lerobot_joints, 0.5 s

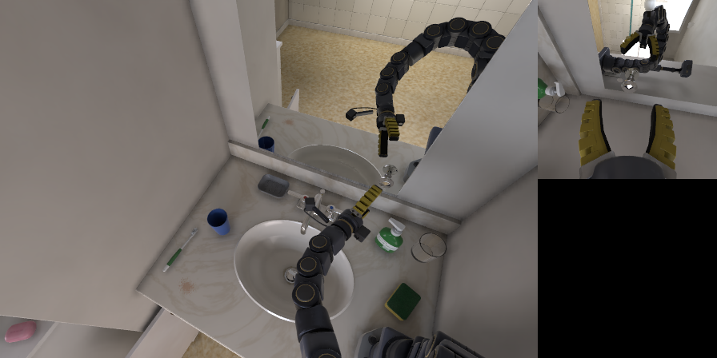R joints 11 4 -34 34 -15 18 24, 209 -248 65, -33 -93 -14, -5 -13 99, 62. Camera 255 94 616, 30 -46 -84, -89 -45 -7
{"j1.pos": 10.5, "j2.pos": 4.0, "j3.pos": -33.8, "j4.pos": 33.6, "j5.pos": -15.5, "j6.pos": 17.9, "j7.pos": 24.0, "grip.pos": 70}

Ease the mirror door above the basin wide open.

{"j1.pos": 17.2, "j2.pos": 4.1, "j3.pos": -31.8, "j4.pos": 34.2, "j5.pos": -25.0, "j6.pos": 15.5, "j7.pos": 30.4, "grip.pos": 68}
